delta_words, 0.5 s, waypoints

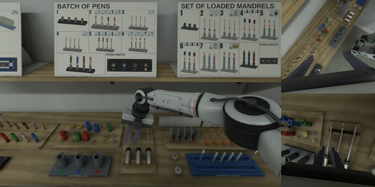R -50 497 396, -26 97 0, 97 26 0, 27. L -458 270 273, 26 94 23, 66 0 -75, 128. Base. Head 4 31. Camera 1368, 0 52 86, 100 0 0

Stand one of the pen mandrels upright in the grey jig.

R left 6 down 19 tipaway 0 close 27 L right 0
